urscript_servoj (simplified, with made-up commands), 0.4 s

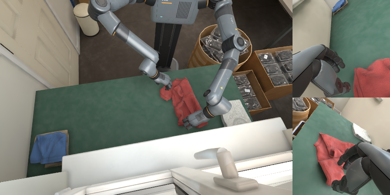R joints 94 58 -106 114 114 -26 -31, 495 -32 104, 0 -1 -100, 7 100 -1, 39, tips 17 19 123, 26 74 125, 6 75 124, -15 75 121. L joints 62 36 -50 58 88 -60 -37, 725 139 103, 0 0 -100, -51 86 0, 36, tips 17 -20 123, 26 -73 124, 6 -73 125, -15 -73 121. Torso joints 645. Base. Camera 952 -111 974, -38 -2 -93, -8 100 1
right: servoj([1.6335, 1.0191, -1.8459, 1.9878, 1.9831, -0.4608, -0.5419])
right: rq_move(151)
right: set_thumb([0.017, 0.019, 0.123])
right: set_index([0.026, 0.074, 0.125])
right: set_middle([0.006, 0.075, 0.124])
right: set_ring([-0.015, 0.075, 0.121])
left: servoj([1.0794, 0.6297, -0.8739, 1.0140, 1.5390, -1.0391, -0.6446])
left: rq_move(159)
left: set_thumb([0.017, -0.020, 0.123])
left: set_index([0.026, -0.073, 0.124])
left: set_middle([0.006, -0.073, 0.125])
left: set_ring([-0.015, -0.073, 0.121])
set_torso([0.645])
set_base([0.000, 0.000, 0.0000])

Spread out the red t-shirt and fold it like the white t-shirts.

right: servoj([1.6734, 0.9105, -1.8743, 1.9639, 1.9577, -0.4182, -0.4641])
right: rq_move(191)
right: set_thumb([0.017, 0.026, 0.123])
right: set_index([0.026, 0.066, 0.125])
right: set_middle([0.006, 0.066, 0.125])
right: set_ring([-0.015, 0.066, 0.121])
left: servoj([1.0789, 0.6299, -0.8740, 1.0149, 1.5387, -1.0387, -0.6442])
left: rq_move(158)
left: set_index([0.026, -0.074, 0.125])
set_base([0.000, 0.000, -0.0001])
